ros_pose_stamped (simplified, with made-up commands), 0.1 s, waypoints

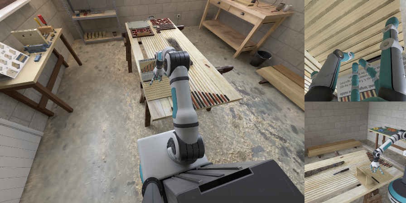R 719 -86 816, -1 -1 -100, 99 14 -1, 19, tips 0 -17 146, 103 -34 137, 11 14 147, -10 14 146, -111 -36 131. Base. Head -15 56. Camera 12 168 1538, 54 -14 -83, -26 -97 0
pose: {position: {x: 0.7190, y: -0.0865, z: 0.8158}, orientation: {x: 0.656, y: 0.755, z: -0.006, w: 0.000}}
gripper: {position: 0.0192}
thumb: {thumb_x: 0.0000, thumb_y: -0.0174, thumb_z: 0.1462}
index: {index_x: 0.1033, index_y: -0.0339, index_z: 0.1373}
middle: {middle_x: 0.0106, middle_y: 0.0141, middle_z: 0.1469}
ring: {ring_x: -0.0104, ring_y: 0.0142, ring_z: 0.1464}
little: {little_x: -0.1105, little_y: -0.0357, little_z: 0.1314}
base: {forward: 0.0000, left: 0.0000, turn_left: 0.000}
head: {pan: -0.260, tilt: 0.978}

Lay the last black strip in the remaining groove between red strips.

pose: {position: {x: 0.7365, y: -0.0612, z: 0.8125}, orientation: {x: 0.675, y: 0.738, z: -0.003, w: -0.002}}
gripper: {position: 0.0186}
thumb: {thumb_x: 0.0000, thumb_y: -0.0175, thumb_z: 0.1462}
index: {index_x: 0.1075, index_y: -0.0347, index_z: 0.1338}
middle: {middle_x: 0.0102, middle_y: 0.0140, middle_z: 0.1464}
ring: {ring_x: -0.0102, ring_y: 0.0134, ring_z: 0.1464}
little: {little_x: -0.1129, little_y: -0.0366, little_z: 0.1288}
base: {forward: 0.0002, left: 0.0001, turn_left: 0.000}
head: {pan: -0.257, tilt: 0.978}
